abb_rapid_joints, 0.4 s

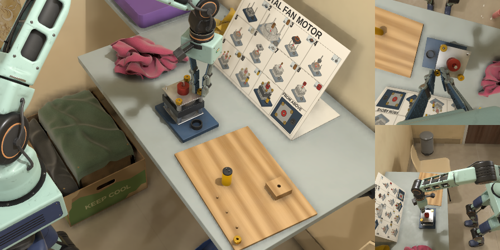R joints -29 51 -36 83 33 56 142, 601 69 121, 0 0 -100, -40 92 0, 17. Torso joints 410. Base. Camera -60 -761 1092, 41 55 -73, 80 -59 0
MoveAbsJ [-29.4,50.8,-35.7,83.4,32.9,56.4,141.7], vmax, fine, tool0;
g_MoveTo 17.3;
Set_torso [409.8];
Set_base [0.0,0.0,0.0];

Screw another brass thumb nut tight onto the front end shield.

MoveAbsJ [-32.2,52.4,-40.5,83.3,37.3,58.0,162.7], vmax, fine, tool0;
g_MoveTo 0.0;
Set_base [-0.1,0.1,0.0];
